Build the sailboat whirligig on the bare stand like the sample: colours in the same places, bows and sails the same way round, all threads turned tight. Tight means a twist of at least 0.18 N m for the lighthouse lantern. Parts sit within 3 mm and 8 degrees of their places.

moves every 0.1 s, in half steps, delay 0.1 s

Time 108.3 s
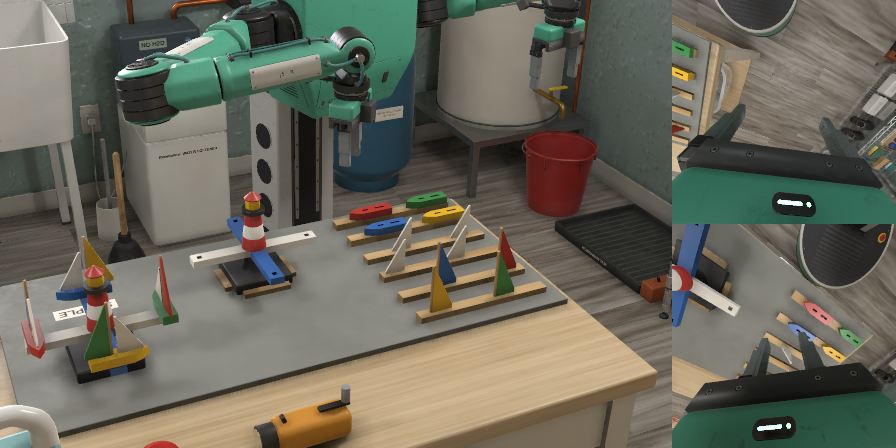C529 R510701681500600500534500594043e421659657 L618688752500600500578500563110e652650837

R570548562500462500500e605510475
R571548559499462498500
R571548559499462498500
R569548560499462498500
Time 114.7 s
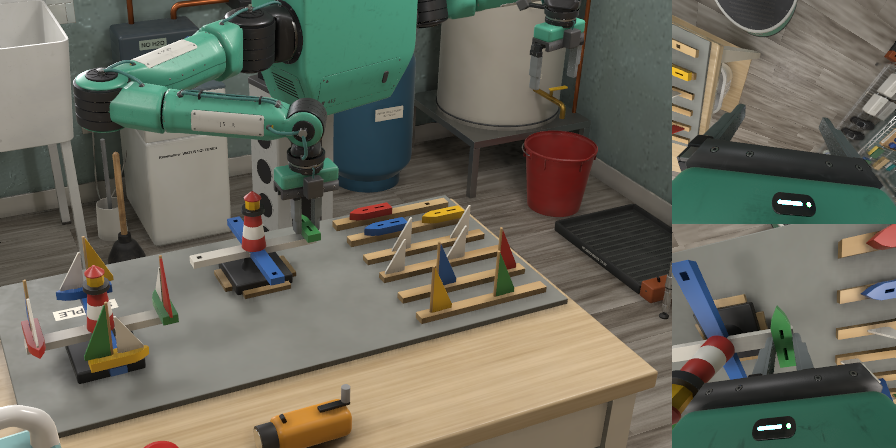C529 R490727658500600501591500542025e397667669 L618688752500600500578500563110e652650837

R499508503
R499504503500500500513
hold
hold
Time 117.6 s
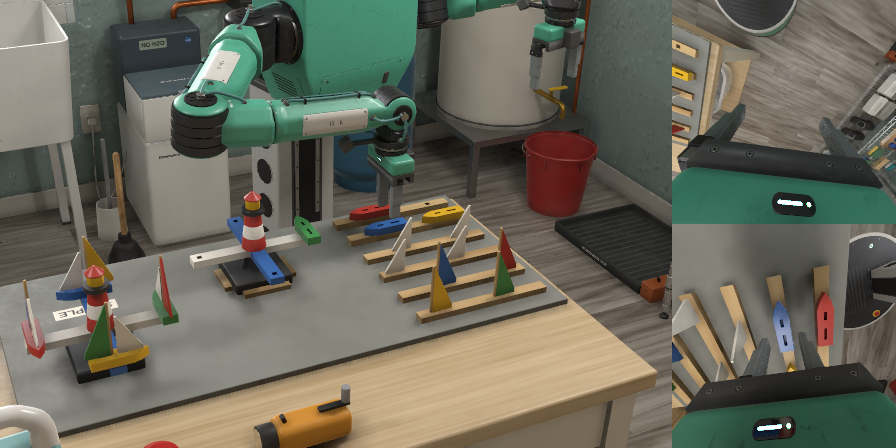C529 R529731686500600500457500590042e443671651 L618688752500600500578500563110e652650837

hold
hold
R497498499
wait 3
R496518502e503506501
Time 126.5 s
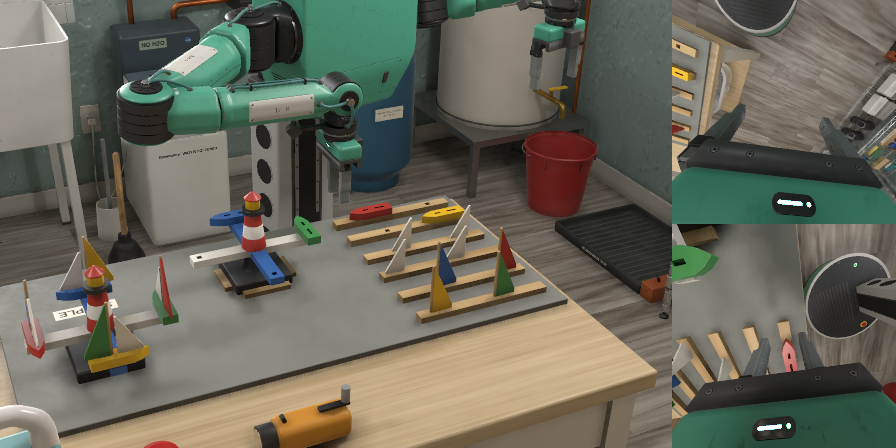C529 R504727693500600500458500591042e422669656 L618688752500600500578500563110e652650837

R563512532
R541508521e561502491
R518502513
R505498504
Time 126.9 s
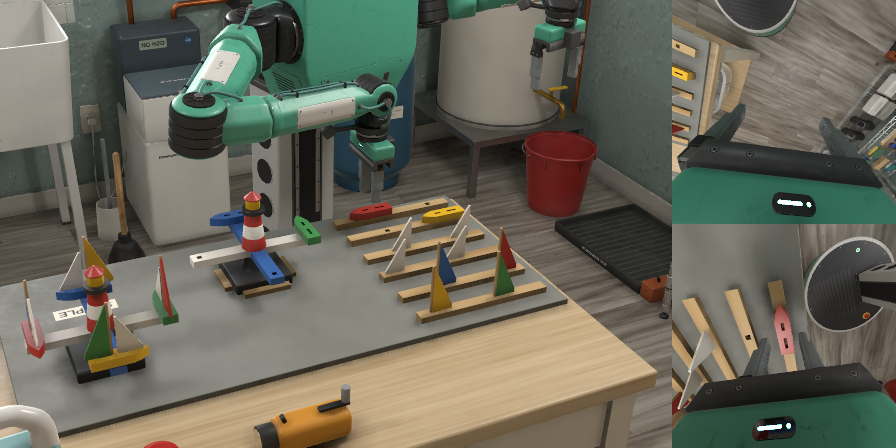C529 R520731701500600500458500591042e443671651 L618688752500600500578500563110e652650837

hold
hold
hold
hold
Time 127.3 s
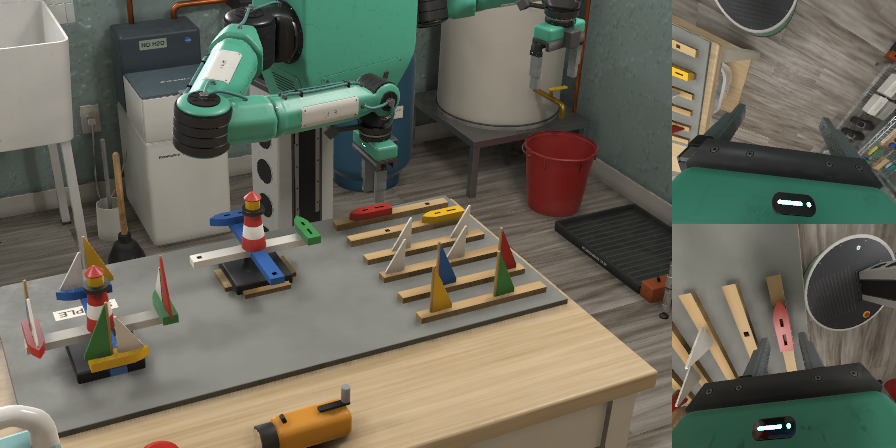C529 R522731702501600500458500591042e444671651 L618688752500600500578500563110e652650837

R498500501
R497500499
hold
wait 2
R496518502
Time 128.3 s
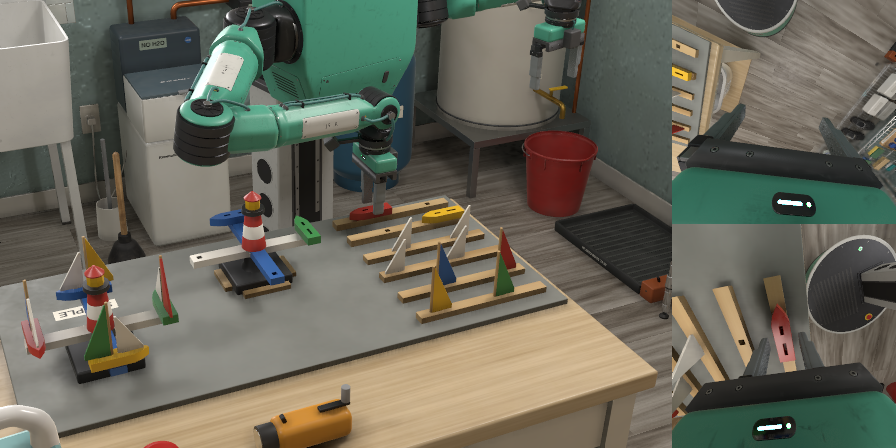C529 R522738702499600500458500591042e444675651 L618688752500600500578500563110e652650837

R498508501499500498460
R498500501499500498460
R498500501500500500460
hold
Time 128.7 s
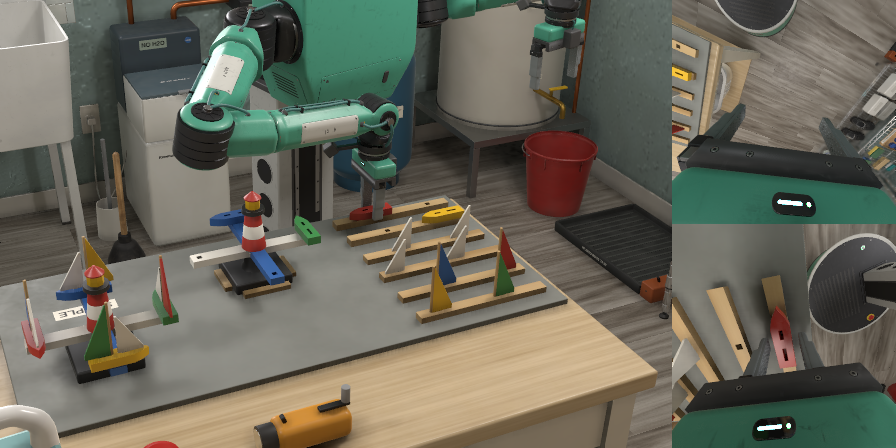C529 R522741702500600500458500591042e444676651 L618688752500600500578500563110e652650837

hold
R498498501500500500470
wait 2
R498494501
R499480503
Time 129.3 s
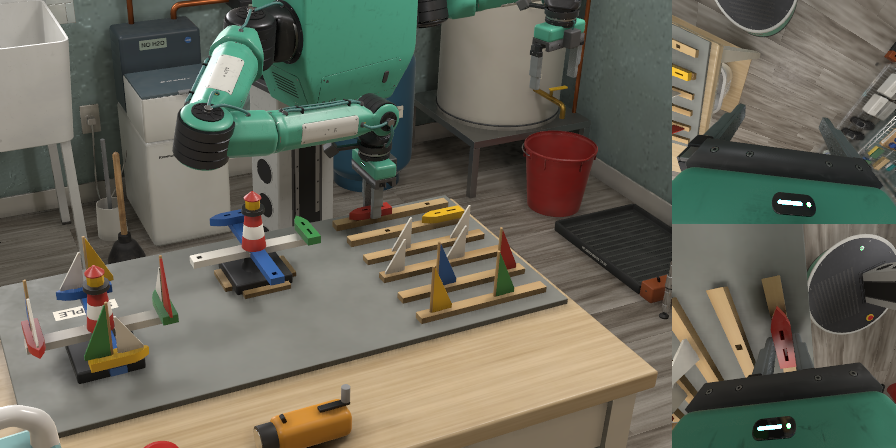C529 R522741702499600500458500591025e444676651 L618688752500600500578500563110e652650837

R498462501500498500500
R490442494500494500500
R478430485500488500500
R457434467500478500500
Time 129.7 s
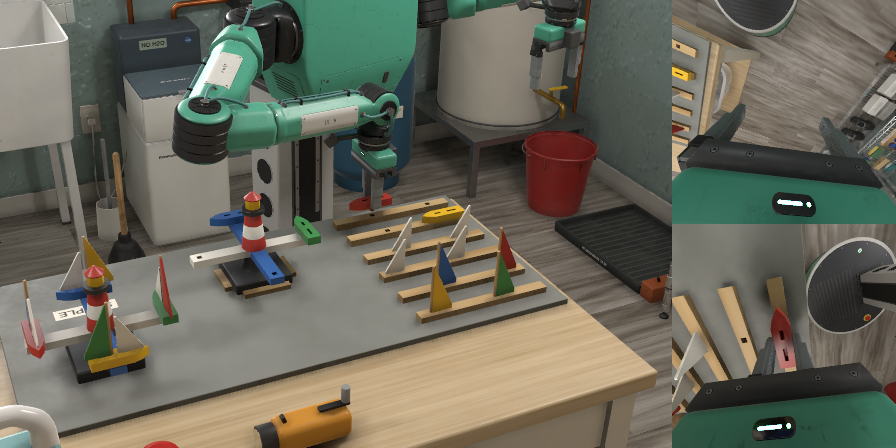C529 R521733701500600500456500590025e443673651 L618688752500600500578500563110e652650837

R438442450500466500500
R427446442500460500500
R424448441500460500500e388474541
R424448441500460500500e393480545
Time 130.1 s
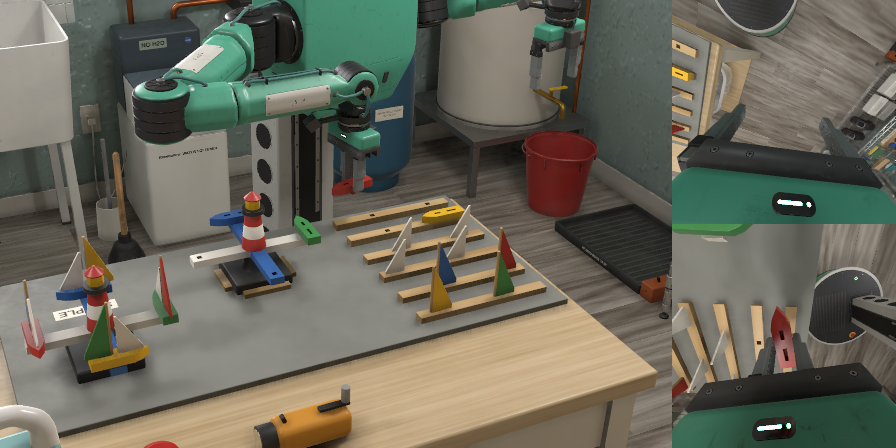C529 R509720691500600500436500577025e423666656 L618688752500600500578500563110e652650837

R426446440500458500500e404484550
R426446440500458500500
R426448440498458501500
R427448442498458501500
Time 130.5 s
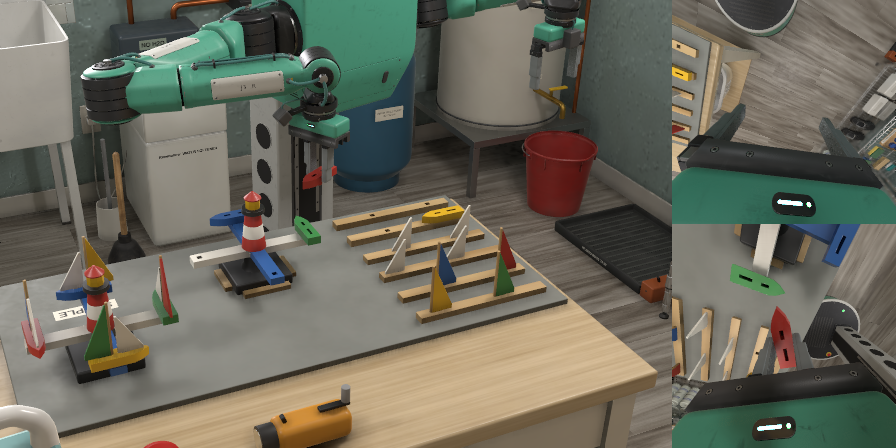C529 R493709678501600500416500554025e400662667 L618688752500600500578500563110e652650837

R427448442500458500500
R423452439500456500500
R422458438498456501500
R423472439498456501500
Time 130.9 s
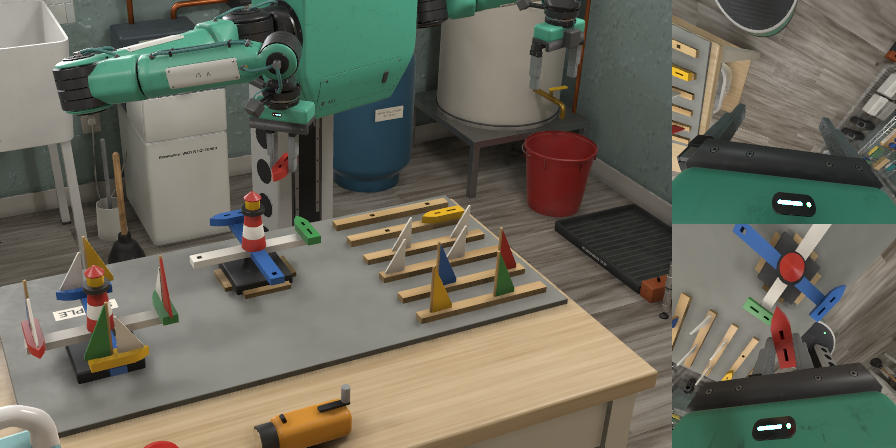C529 R479699666501600500404501529025e386663678 L618688752500600500578500563110e652650837

R427486442498458501500
R437496452498464501500
R454502466498474501500
R472504479500484500500
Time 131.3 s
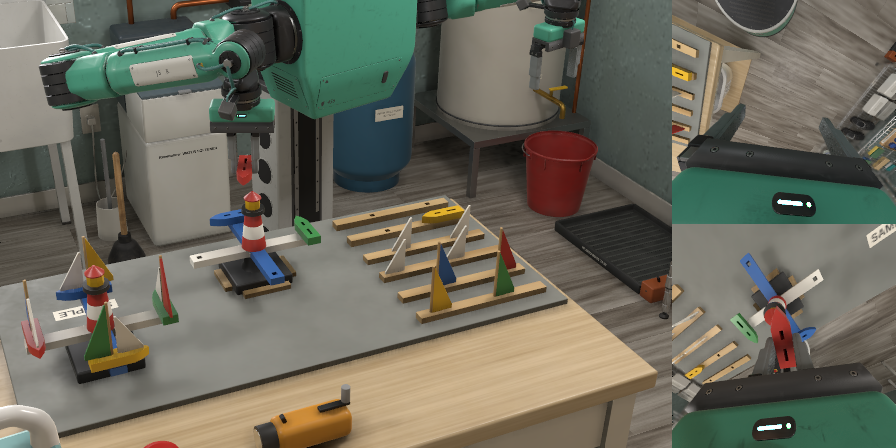C529 R463694653501600500400501498025e378665687 L618688752500600500578500563110e652650837

R483506486500490500500
R478516485498486501500
R466530475498480501500
R458556469500478500500
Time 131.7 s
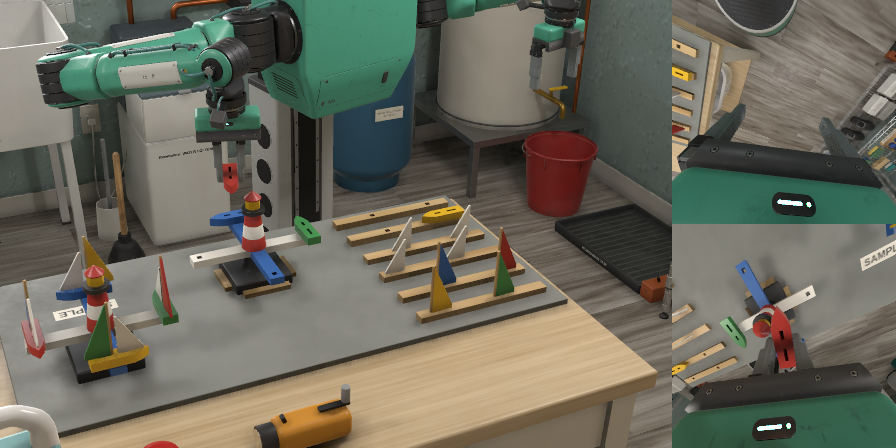C529 R456697647500600500401500483025e376665690 L618688752500600500578500563110e652650837

R457578467499476498500
R458586469499476498500e485508522 Le500500496
R461580471498478501500
R471560480498484501500
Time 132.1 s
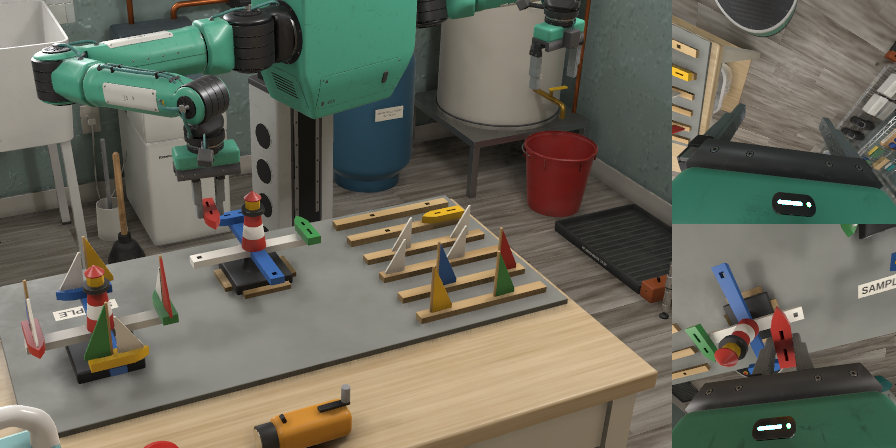C529 R447712640501600501406501466025e372666695 L618688752500600500578500563110e652650837

R480540488498490501500
R491518496
R497504499500498500500
hold
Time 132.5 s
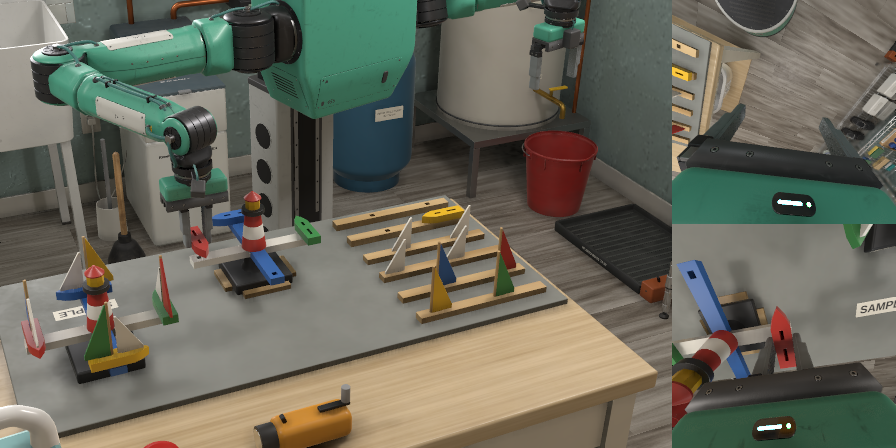C529 R442723636500600500409500458025e371666697 L618688752500600500578500563110e652650837

hold
R500498504
hold
hold
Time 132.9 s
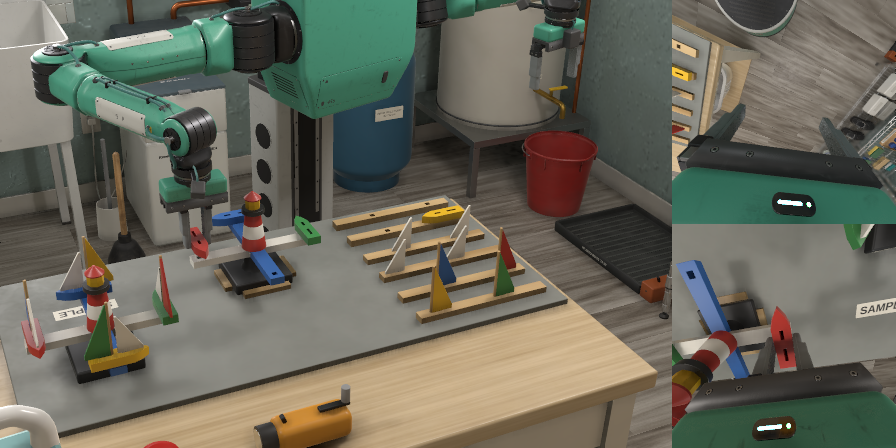C529 R442723636500600500409501458025e371666697 L618688752500600500578500563110e652650837

R503500501
R504506500497500499500
R503510501
R501510502
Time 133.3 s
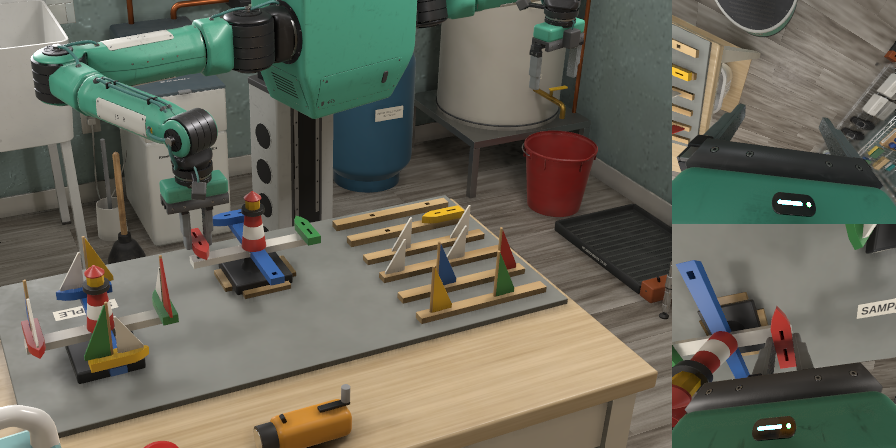C529 R443724636501600500409500458025e371666697 L618688752500600500578500563110e652650837

R499510503
R499512503
hold
R501500502
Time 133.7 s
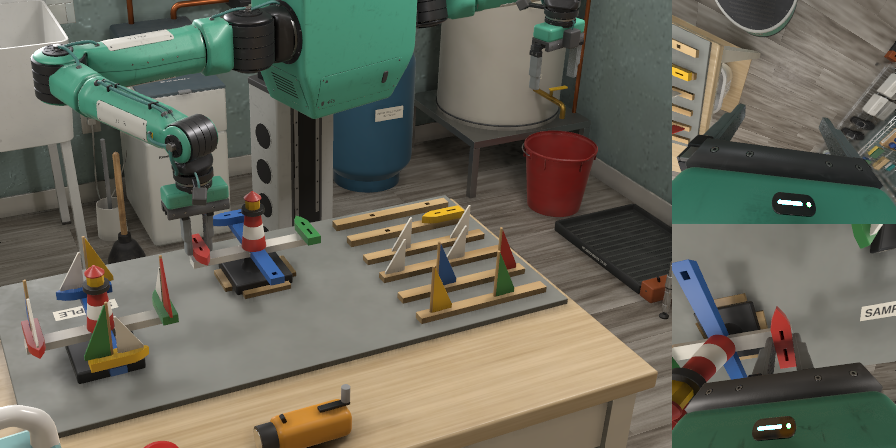C529 R443726635501600499409500458025e371666697 L618688752500600500578500563110e652650837

hold
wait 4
R500496504
hold
hold
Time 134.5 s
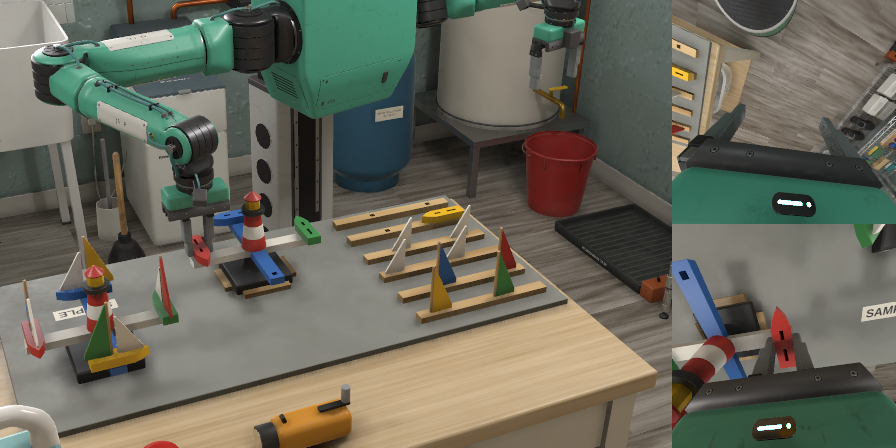C529 R443727636501600499409500458025e371666697 L618688752500600500578500563110e652650837

hold
R501504502
R501508502
R499506503
R499504503500500500512
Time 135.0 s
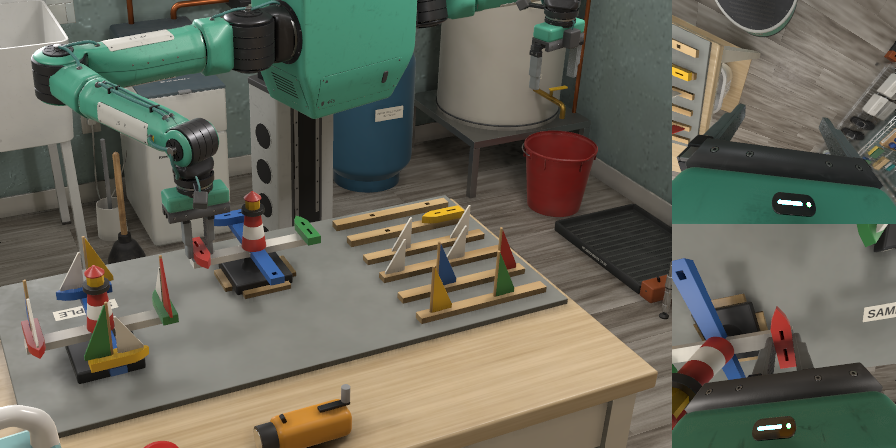C529 R443728636501600499409500458025e371666696 L618688752500600500578500563110e652650837

hold
hold
hold
R501494502
R501478502
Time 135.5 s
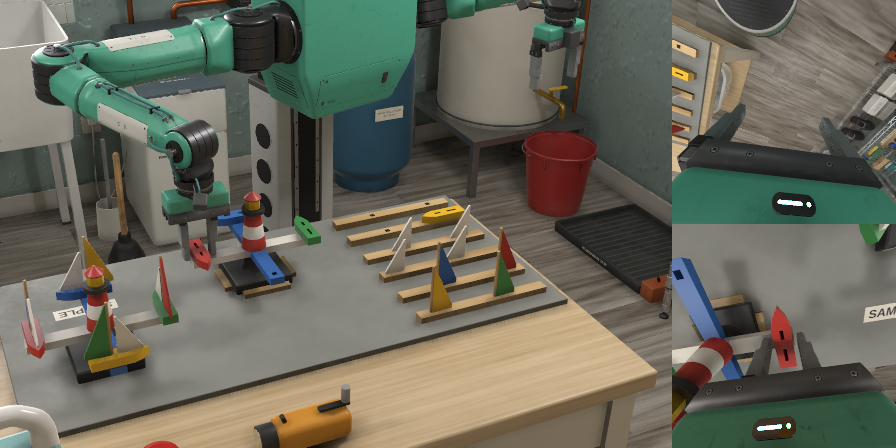C529 R443729636501600499409500458037e371666696 L618688752500600500578500563110e652650837

R502458504
R500432504
R499410503
R502398504
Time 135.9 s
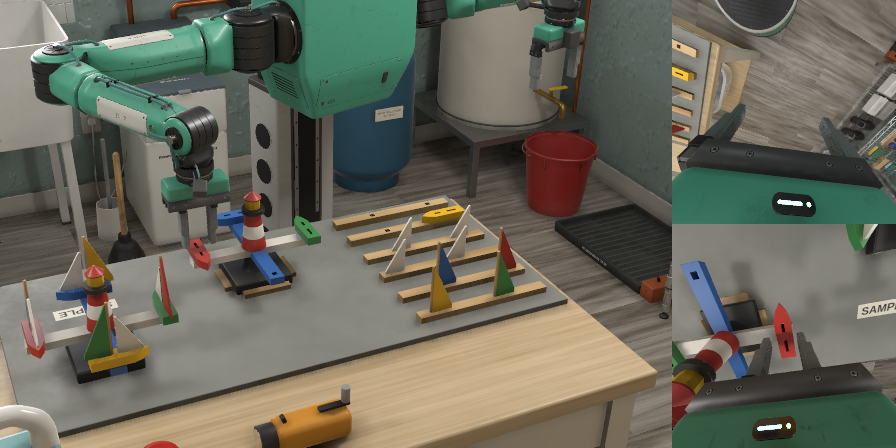C529 R443720636501600499409500458037e371666697 L618688752500600500578500563110e652650837

R507398505500502500500
R519420510500506500500
R530448518500510500505
R526474518500510500500
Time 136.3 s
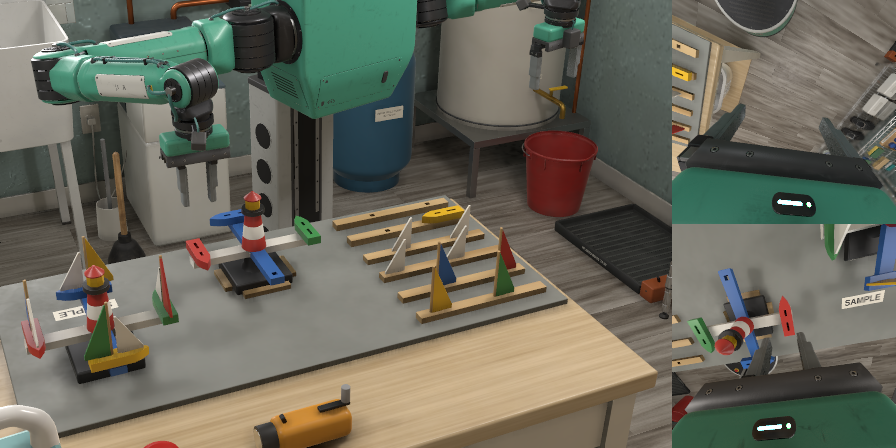C529 R444702636501600499409500459037e373665694 L618688752500600500578500563110e652650837

R522488515500508500500
R532494521500514500500
R550494529500520500500
R573494542500528500500
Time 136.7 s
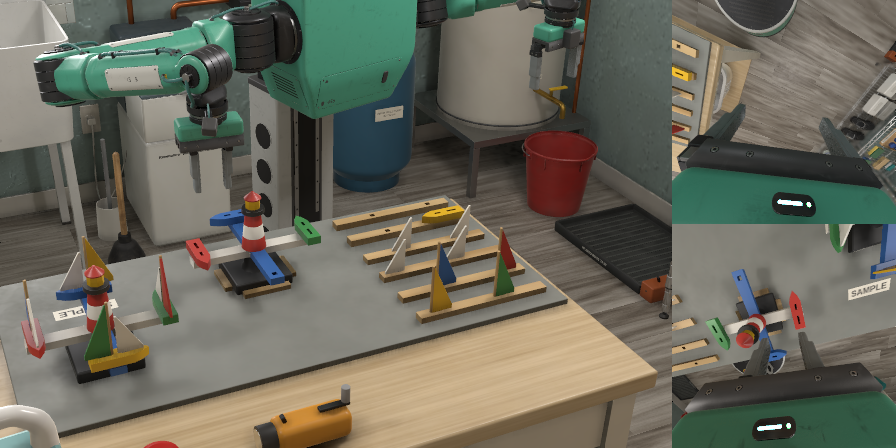C529 R451696640501600499405500468042e375665691 L618688752500600500578500563110e652650837

R590496551503534501500
R596502555503536501500
R596508555500538500500e556488444 Le499500498
R594518555499538498500
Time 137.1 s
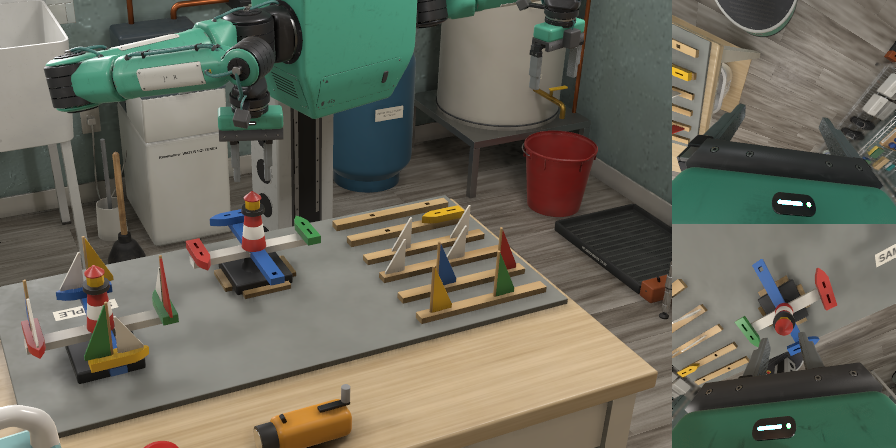C529 R466696648500600500401500487042e384664681 L618688752500600500578500563110e652650837

R593524554499538498500
R592534555502536499500
R591536553502536499500
R591536553500536500500
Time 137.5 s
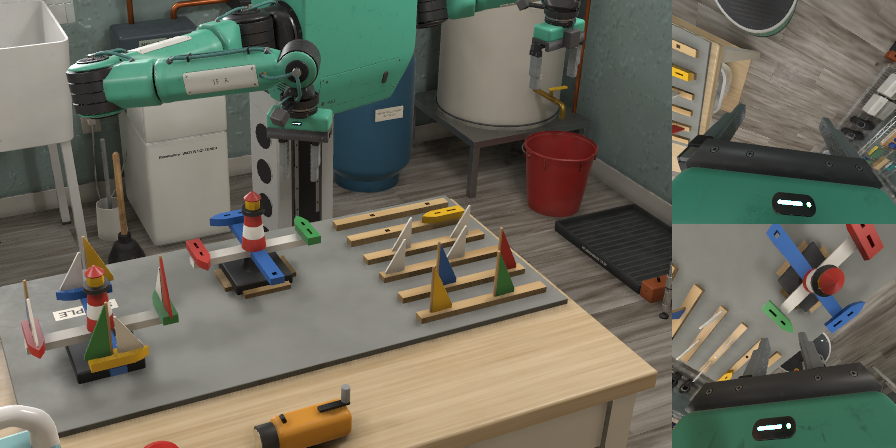C529 R487701660500600499401500516042e398662669 L618688752500600500578500563110e652650837

R591536553500536500500
R591536553500536500500
R591536553499536498500e605506458
R590536551499536498500e609502465
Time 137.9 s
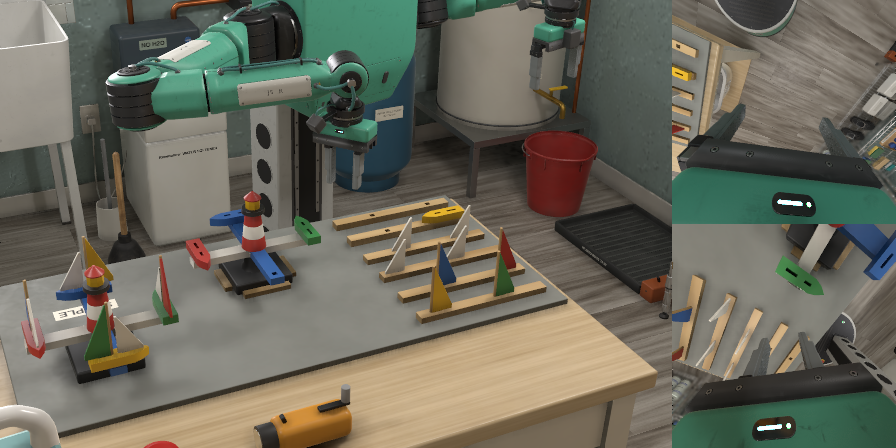C529 R510710672499600499410500544042e418662657 L618688752500600500578500563110e652650837

R590536551501536497500
R591536553502536499500
R591536553500536500500
R590536551499536498500
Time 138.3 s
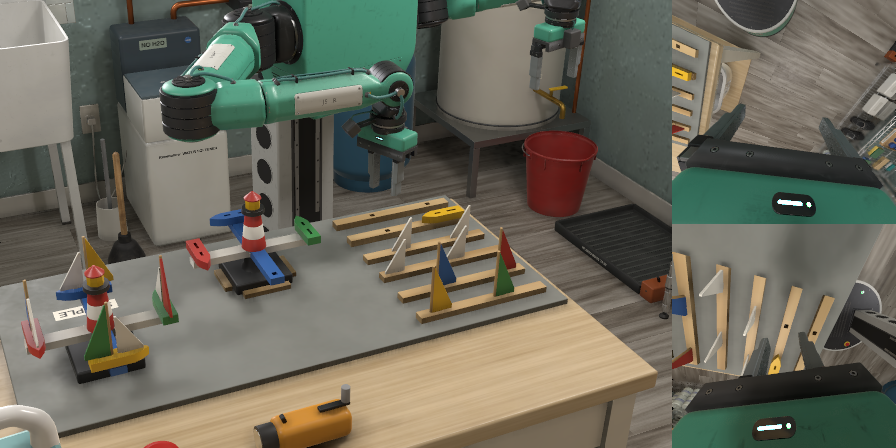C529 R530719683499600500426500567042e443664651 L618688752500600500578500563110e652650837

R588536552499536498500e609516499
R584534550499534498500
R577530544500532500500
R559522534502524499500
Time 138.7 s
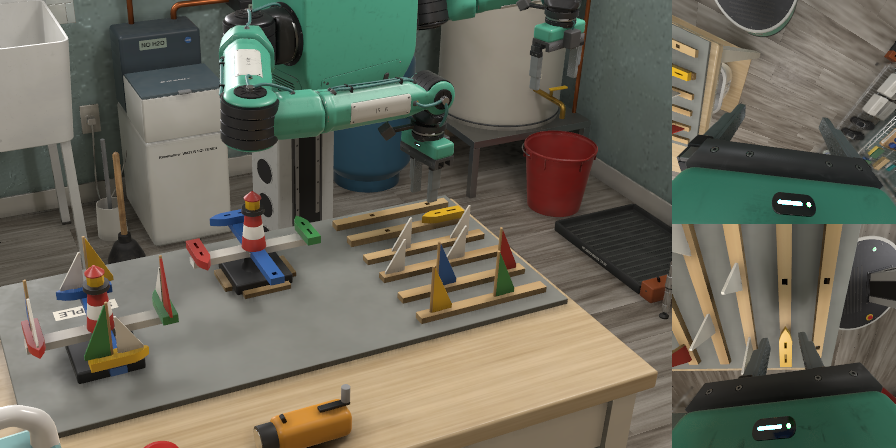C529 R547726693499600499444500583042e468668651 L618688752500600500578500563110e652651837

R538514523501516497500
R517506511499508498500
hold
hold
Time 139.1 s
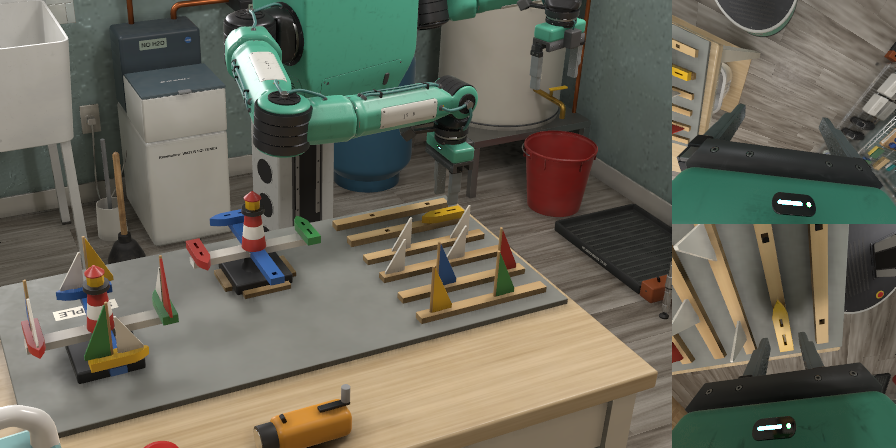C529 R559731700499600500458500591042e479671653 L618688752500600500578500563110e652650837

hold
hold
hold
R495500498
hold
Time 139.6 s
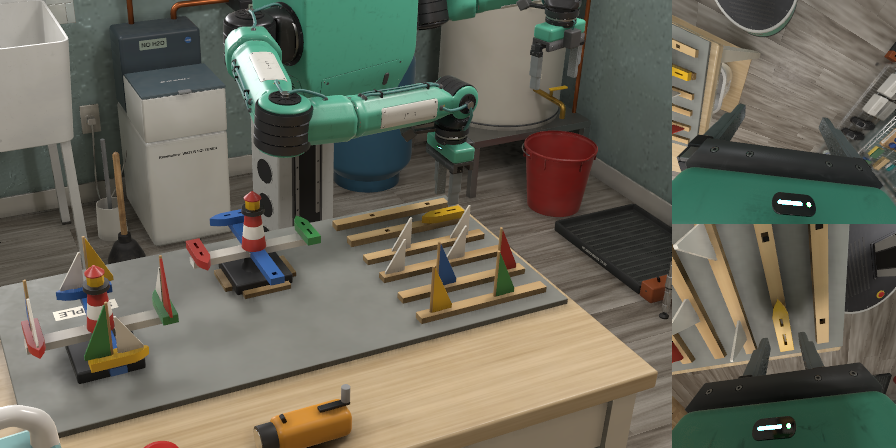C529 R559731700499600500458500591042e479671653 L618688752500600500578500563110e652650837

hold
hold
R498518501
R498536501
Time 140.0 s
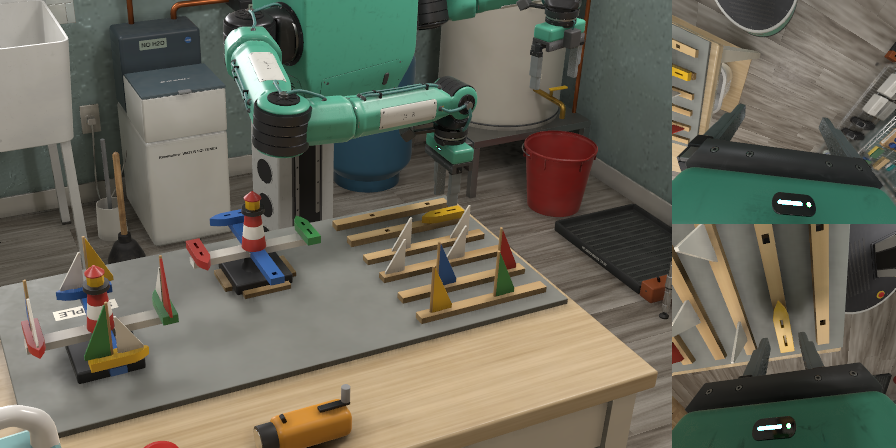C529 R559731699499600500458500591042e478671653 L618688752500600500578500563110e652650837

R497542499
R497538499
R496524502
R496510502502500499460
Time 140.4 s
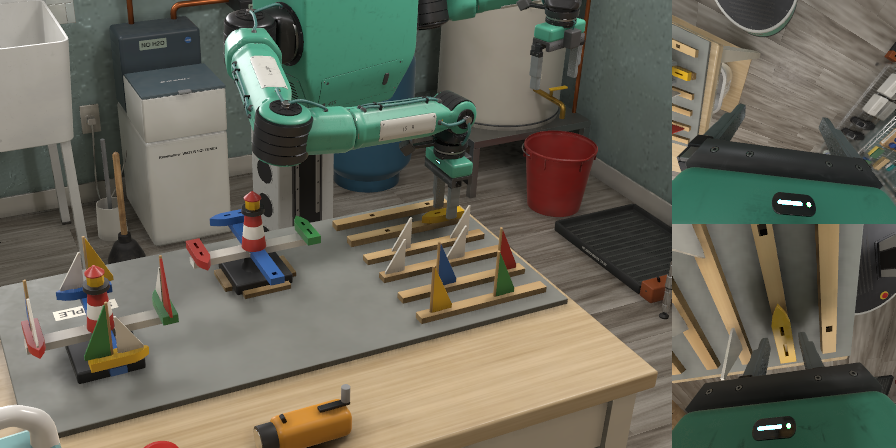C529 R559739699499600500458500591042e478676653 L618688752500600500578500563110e652650837

R498500501501500497460
R498498501499500498470
hold
R498494501
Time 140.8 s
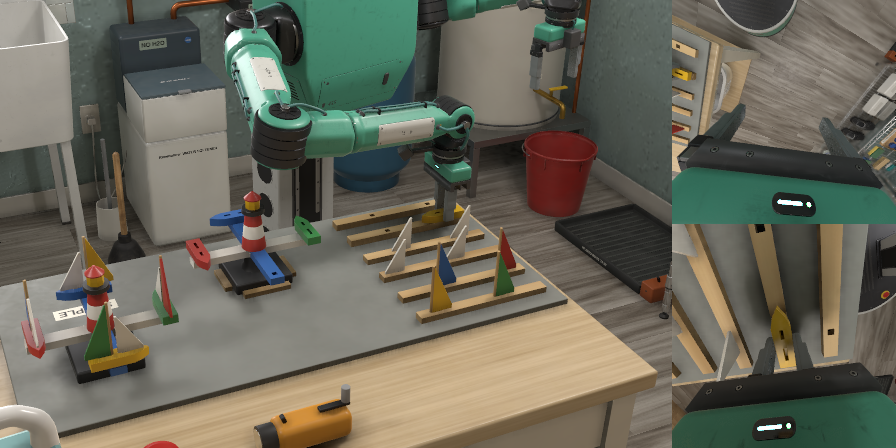C529 R559741699500600500458500591025e478677653 L618688752500600500578500563110e652650837

R498478501
R497460499
R492446493500508500500
R481440486500518500500
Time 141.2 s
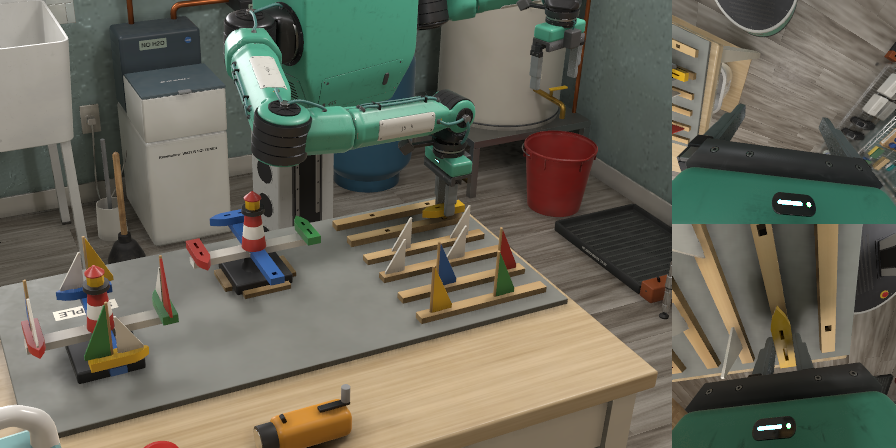C529 R559736699500600500458500591025e478675653 L618688752500600500578500563110e652650837

R465450469500536500500e458470491
R448468455500552500500
R441474446500562500500
R437474443500566500500
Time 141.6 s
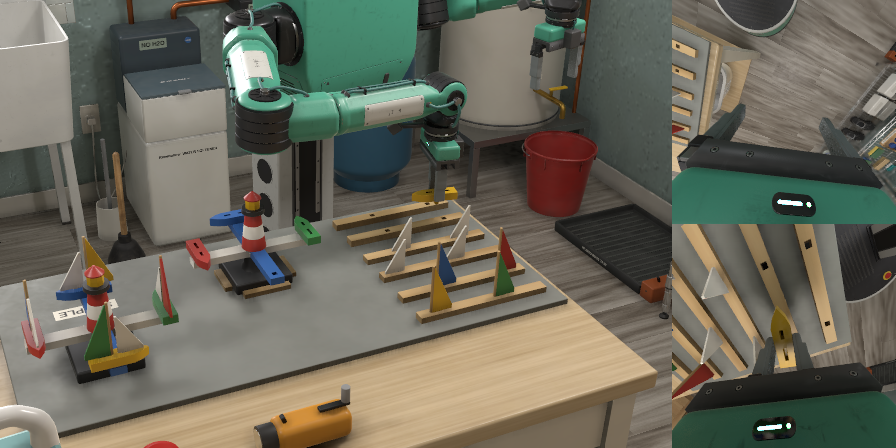C529 R553727694500600500477500597025e468669651 L618688752500600500578500563110e652651837

R437474443500568500500
R435478444500568500500
R437482443500568500500e420490503
R437488443500568500500e422490508
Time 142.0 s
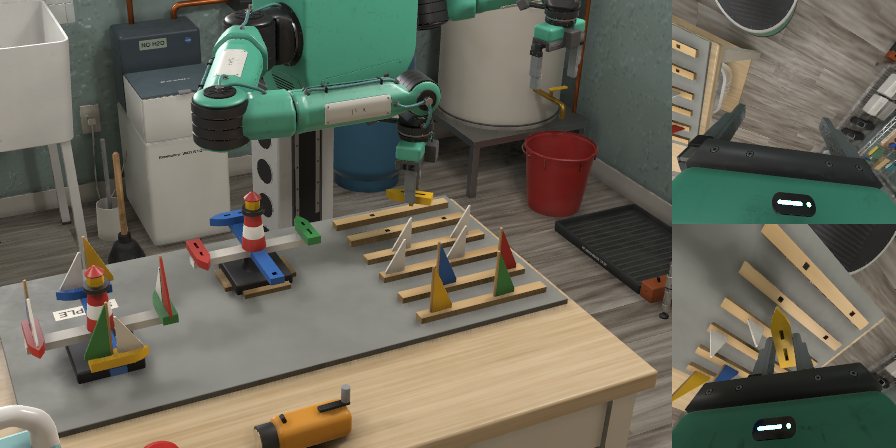C529 R540722682500600500527500596025e450667650 L618688752500600500578500563110e652651837

R437494443500568500500e424496512
R437498443500568500500e428500514
R437498443500568500500e432498517
R437496443500568500500
